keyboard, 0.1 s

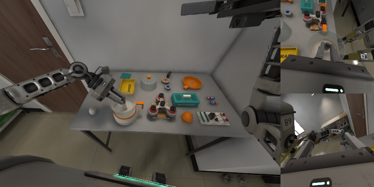R 111 19 232, -100 7 -7, -5 28 96, 110. L -89 358 272, 74 65 -19, -26 2 -96, 19. Base. Head 9 49. Camera 1316, 0 75 66, 100 0 0

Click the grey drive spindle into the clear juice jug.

L> z21
